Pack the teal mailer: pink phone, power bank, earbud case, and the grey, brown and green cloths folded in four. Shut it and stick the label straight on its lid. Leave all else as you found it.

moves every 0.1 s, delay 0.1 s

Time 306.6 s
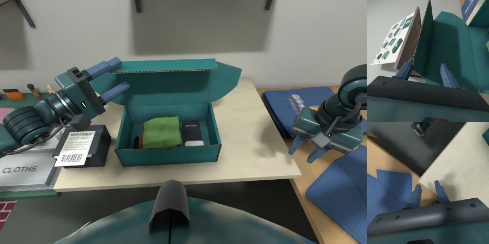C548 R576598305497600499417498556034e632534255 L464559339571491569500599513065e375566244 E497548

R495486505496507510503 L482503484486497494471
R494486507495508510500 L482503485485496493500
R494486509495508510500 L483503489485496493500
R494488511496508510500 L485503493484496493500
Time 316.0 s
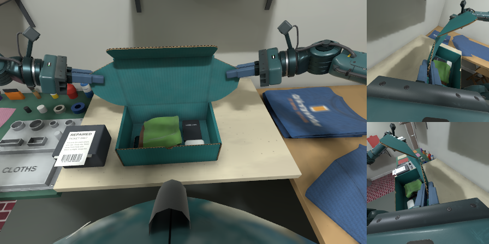C548 R532569355411535529531501595005e622539276 L446569349585534540543500410003e381570256 E497548

R498501495500514500500 L502500496499486500500
R497501495500514500500 L502500495499487500500
R497501496499514499500 L503500495500486500500
R497501496499514499500 L504500496500486500500
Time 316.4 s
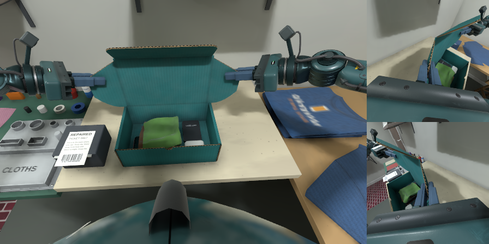C548 R531569352418534546549501587006e625534272 L447568347575535556560499420006e376567248 E497548

R496501496500514500500 L504500496500486500500
R495500496500513501500e488454508 L504501497500486500500
R496500497500513500500e483456511 L503501496500486500500
R497501498500514499500e481462512 L504501496499487500500
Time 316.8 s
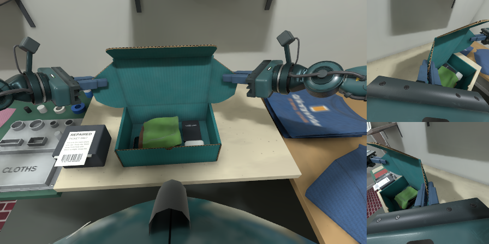C548 R530569350428534560565502576005e622518274 L448568346562534570575500434005e374563245 E497548

R497501497500515499500e483471511 L504500497499486500500
R497501497500515499500e484482512 L504499498500486500500
R497501498500514499500 L504499498501486500500
R496501498500514499500e486493514 L504499498500486500500
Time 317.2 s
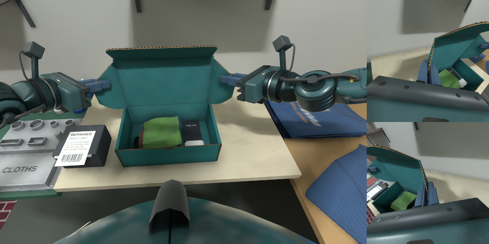C548 R529569349442534574579501561006e615509279 L450569344548535581586500449005e377570245 E497548

R496501498499514500500e487499514 L504500499500485500500
R496501498499513500500e489503514 L504500499500486500500
R496501498500511500500e489504514 L504500499500488500500
R497501499500508499500e492505511 L502500499500491500500
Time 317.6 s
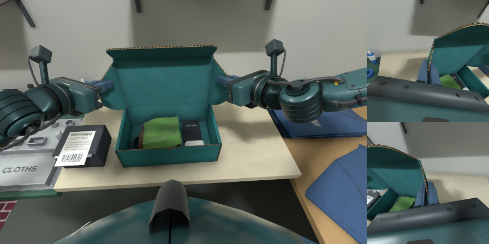C548 R527569348457535583589501545006e611510284 L452568343532534588594500466005e384580249 E497548

R498501499500505500500
R500501500500502500500 L501501500499498500500
hold
hold
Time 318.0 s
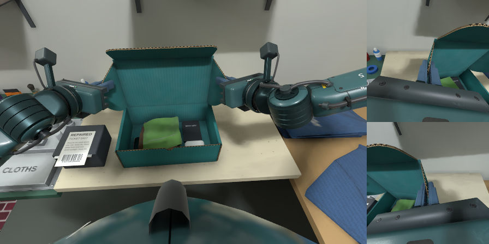C548 R527570348462535586592500540005e609511286 L452568343526535590596499473005e386582250 E497548

hold
R497500500500497500505e504504498 L502500500500501500506
R494500499500495500510e505508498 L503500500501503501511
R493500498500494500500e507509497 L505500499501504501500
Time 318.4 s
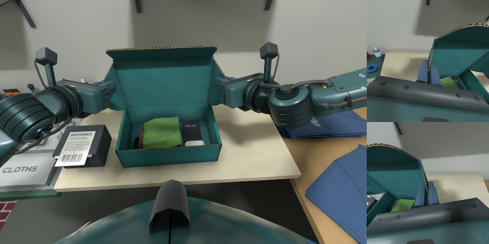C548 R526570347460535585591500542014e611512285 L453568343527535590596499472012e386581250 E497548

R494500497500494500505e508508496 L505501498500505500505
R495500497500494500500e506508496 L505501498500506500500
R495499497500493501504e509508494 L504501498500507500504
R494499497500492500500e508508494 L505500498500507500500
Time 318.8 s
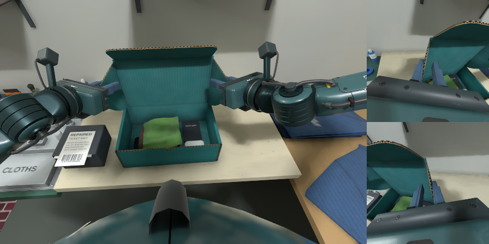C548 R524570346453535581587500550025e614515283 L455568342533534588593501464026e383579249 E497548

R495499497501492500505 L505500498500507500505
R495499496501492500500 L506500497500508500500
R495500496500492500504e506508495 L506500497500508500504
R495499496500491500500e507509494 L506501497499509500500
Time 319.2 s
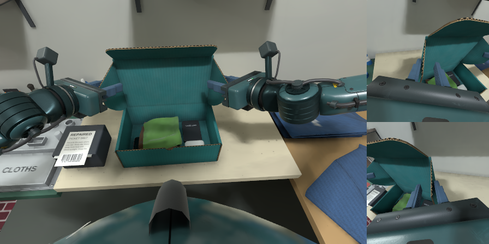C548 R522570345445535576581500559036e617518281 L456568341542534584589501455036e381575248 E497548

R495499497500491501504e507509494 L506500497499510500504
R495499497500491501500 L505501497500509500500
R496500496500492500500 L505500497500508499500
R496500497500492500500 L505501497500508500500
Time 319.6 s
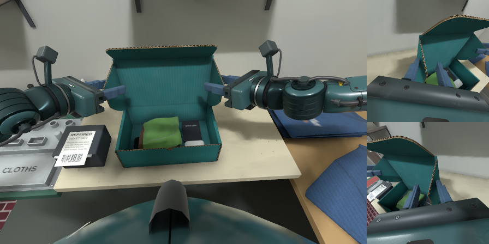C548 R520570344436535569574501568041e619521279 L458568340552535578583501445042e378571247 E497548

R496499497501492500500 L504500498500508500500
R498499498501493500500 L503500498500507500500
R499499499500494500503 L502500499500506500503
R499499500500496500500 L502500499500505500500
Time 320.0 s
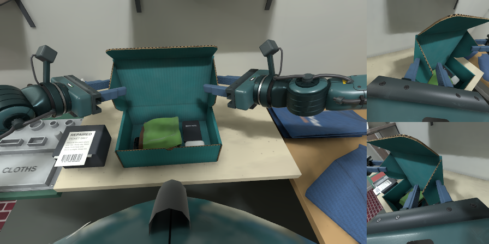C548 R520570343430534562566500575042e620521277 L459568339559534573578500437042e376567247 E497548

R499500500500497500500
L501500500500502500500
hold
R499500500
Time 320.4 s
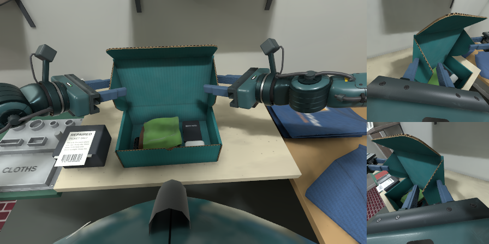C548 R520570343428535560564500577045e621522277 L459568339562534571575500434045e375566247 E497548

hold
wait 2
R497500498501499500503 L504500498500501500503
R495500497 L506501496
R496500496 L506501496e500499501
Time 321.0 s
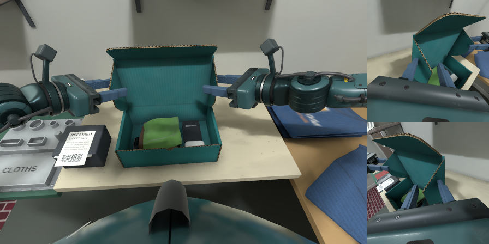C548 R519569342427534560563500577048e621522277 L460568339562534570575500434049e375566247 E497548

R497501496 L505501496
R497501495 L504502495
R498503493 L504502494
R499503492 L503503492
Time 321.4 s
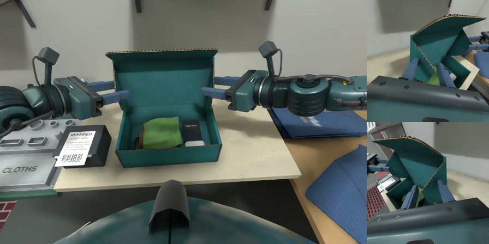C548 R518570340427534560563500577048e621523277 L461569337562534570575500434049e375566246 E497548

R500504491 L503504491
R500504491 L502504491
R500505493 L502504492
R500504494 L501503494
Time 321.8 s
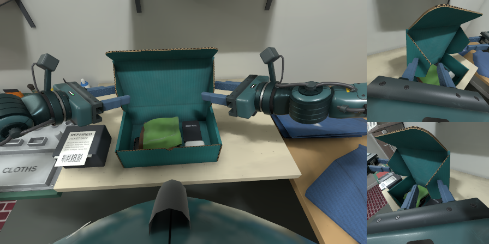C548 R518571337427534560563500577048e622524276 L462570333562534570575500434049e375566244 E497548

R500503496 L501503496
R500502498
hold
R499500500
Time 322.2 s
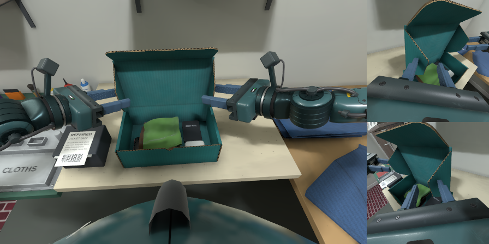C548 R518572336427534560563500577048e622525276 L462571332562534570575500434049e374566243 E497548

hold
R499500500500499500500
R500500500500496500500 L500501499499504500500
R502500501500492500500 L499501499499508499500
R503499501500487500500 L497500500500513499500
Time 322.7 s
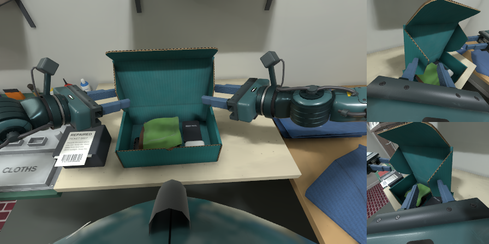C548 R518572336424534556559500581048e623525275 L462571332566535567571499430049e373563243 E497548

R504499501500484500500 L496500501500515500500
R504500501500483500500 L495500501500517500500
R504500502500482500500 L496500500500518500500
R504500502500481500500 L497499500500519499500
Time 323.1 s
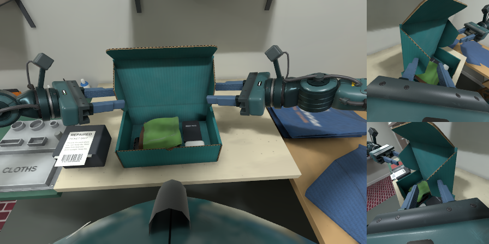C548 R520572336414534539541500591048e624528273 L460572333578535552556499417049e372559244 E497548

R504500502500481500500 L497499500500519499500
R503500502500482500500 L496499501500519500500
R503499503500482500500 L496499501501519500500
R503499503500482500500 L496500501500519500500
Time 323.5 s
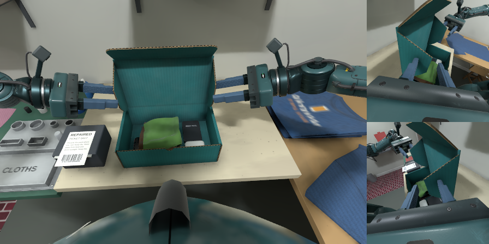C548 R522572337407534512513500599048e622532278 L458571333590534527529500404048e377566251 E497548

R504499503500482500500 L496500501500518500500
R503500503500482500500e483500521 L496500502500518500500
R503500504500482500500 L496500503500518500500
R502499507500488500500 L496500507500512500500
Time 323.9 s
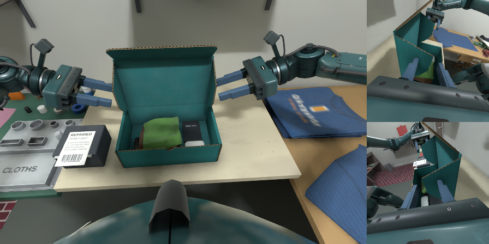C548 R524572339407534488487500599048e615533286 L456571334594533503503500400048e383569262 E497548

R501499511500494500500 L497500511500506501500
R500499513 L497500513
R500498514500499500503 L497499514500501501503
R500498513499499500503 L497499513500500500503
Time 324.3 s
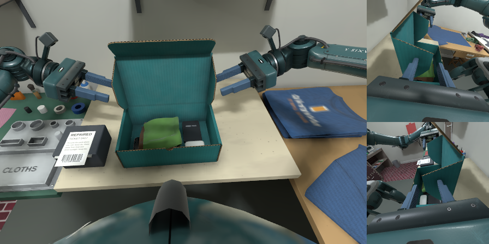C548 R524571344408534483481500598049e611534290 L454570339594534498498500400051e387568268 E497548

R500498511 L498498511
R500497510 L498497510
R500497510501501500504 L499497509500500500504
R500497509 L499497509
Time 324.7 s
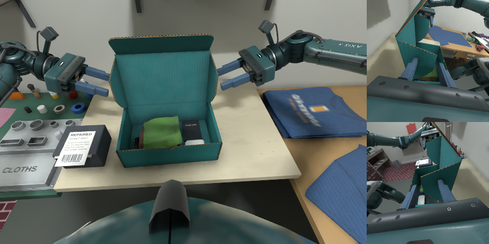C548 R525570348408534482481501598054e608534292 L453569342594534498498500400051e389567271 E497548

R499498509 L499498509500500500504
R499498510 L499498509
R498498510500500500505 L500498509500500500503
R499498509 L500498509
